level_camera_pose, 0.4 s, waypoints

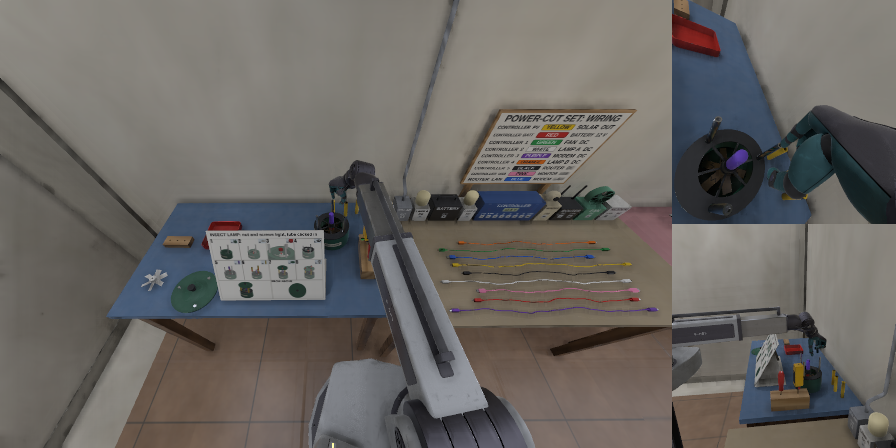R 5 665 694, 0 100 0, -65 0 76, 17, tips 15 22 122, 15 73 123, 6 36 86, -8 31 78, -18 32 70. Base. Camera 893, 0 77 64, 100 0 0
R501666423500600500435500576017t500500500i500500500m500500500r500500500l500500500 B500500500

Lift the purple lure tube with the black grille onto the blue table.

R495668416500600500435501576017t500501500
